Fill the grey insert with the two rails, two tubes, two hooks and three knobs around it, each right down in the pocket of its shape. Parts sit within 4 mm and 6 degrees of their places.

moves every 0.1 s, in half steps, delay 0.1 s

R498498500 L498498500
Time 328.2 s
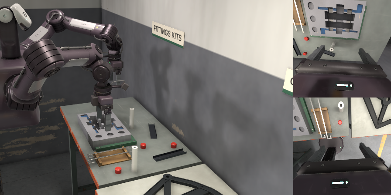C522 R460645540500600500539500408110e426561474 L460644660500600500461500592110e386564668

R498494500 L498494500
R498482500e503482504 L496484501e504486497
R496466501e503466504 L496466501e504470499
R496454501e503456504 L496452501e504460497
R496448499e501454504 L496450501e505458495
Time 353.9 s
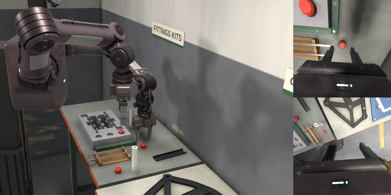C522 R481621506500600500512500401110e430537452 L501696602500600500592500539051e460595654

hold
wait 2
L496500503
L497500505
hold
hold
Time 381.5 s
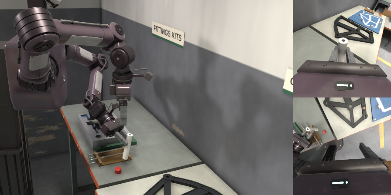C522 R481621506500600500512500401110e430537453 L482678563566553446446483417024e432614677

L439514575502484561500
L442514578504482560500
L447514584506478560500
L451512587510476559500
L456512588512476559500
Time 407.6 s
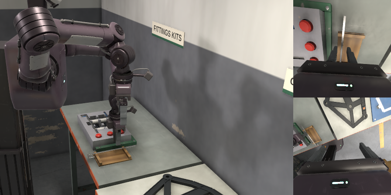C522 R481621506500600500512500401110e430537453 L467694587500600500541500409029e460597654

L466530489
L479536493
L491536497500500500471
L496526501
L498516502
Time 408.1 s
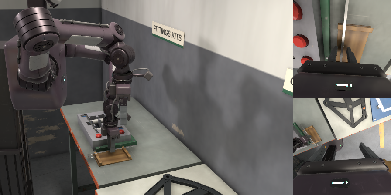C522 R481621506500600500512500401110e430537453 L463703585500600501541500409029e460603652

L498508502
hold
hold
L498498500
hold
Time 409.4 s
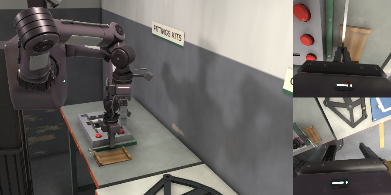C522 R481621506500600500512500401110e430537453 L464696588500600500546500411007e458600656

L516478576500446500500e459476559
L517488578500442500500
L514492577500442500500
L507494578500442500500
L501494579500442500500
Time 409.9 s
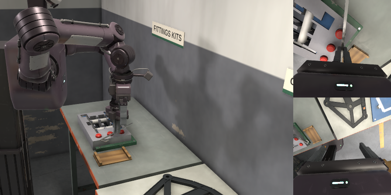C522 R481621506500600500512500401110e430537453 L469689610500600500586500449007e442594676

L492494578500444500500
L484496578502444500500
L478496575502442500500
L471494574500442500500
L465494574500442500500
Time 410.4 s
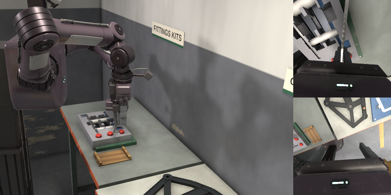C522 R481621507500600500512500401110e430537453 L465688632500600500600499503007e422592688

L463496575500446500500
L463506573500460500500
L464514563500476502500
L478522540
L492524515502498500500
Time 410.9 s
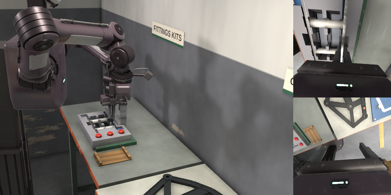C522 R481621507500600500512500401110e430537453 L456690651500600500592500540007e404590693

L498514502
hold
hold
hold
L498498498
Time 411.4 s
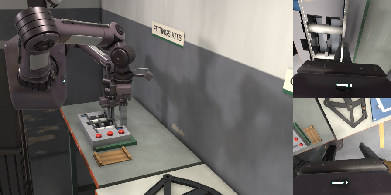C522 R481621507500600500512500401110e430537453 L456693652500600501592500540007e404590693

hold
hold
L499498496
hold
hold
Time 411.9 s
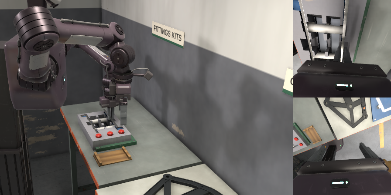C522 R481621507500600500512500401110e430537453 L456693651500600501592500540007e405590693

hold
L498510498
L500520498
L500522498
L498516498500498500510
L496508499500500500507
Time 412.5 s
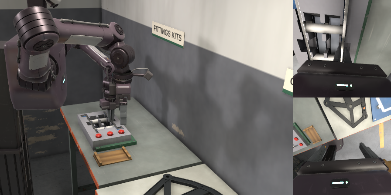C522 R481621507500600500512500401110e430537453 L456696651500600501592500540007e406592692

hold
hold
hold
hold
hold
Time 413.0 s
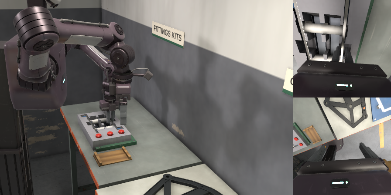C522 R481621507500600500512500401110e430537453 L456698651500600501592500540014e406592692

hold
L500480500
L498460502500500498540
L492446513500500500540
L484438529500498500540
L477436548500498500540
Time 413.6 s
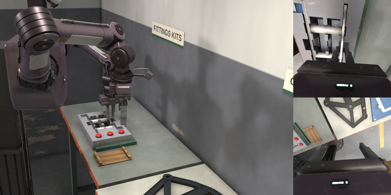C522 R481621507500600500512500401110e430537453 L454687654500600501591500541032e399588693

L472440563500500500540
L469444570500500500533
L469448570e430494491
L472454563e442498491
L476460552e458496491
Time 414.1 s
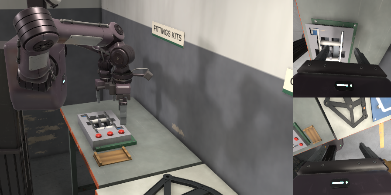C522 R481621507500600500512500401110e430538453 L447672673500600500591499541080e378585691

L482470537e472490492
L487482522
L494492511
hold
hold
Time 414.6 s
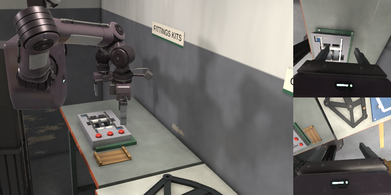C522 R481621507500600500511500401110e430537453 L444668679500600500591500541080e373584690

hold
hold
hold
hold
hold
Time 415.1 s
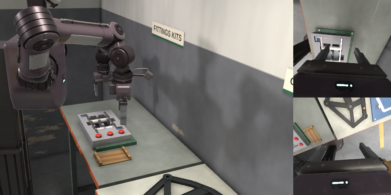C522 R481621507500600500512500401110e430537453 L444668679500600501591500541080e373584690

hold
hold
hold
hold
hold
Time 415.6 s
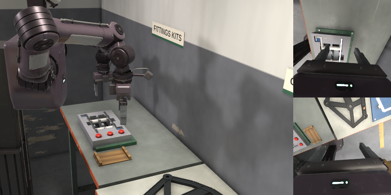C522 R481621507500600500512500401110e430537453 L444668679500600501591500541080e374584690

done
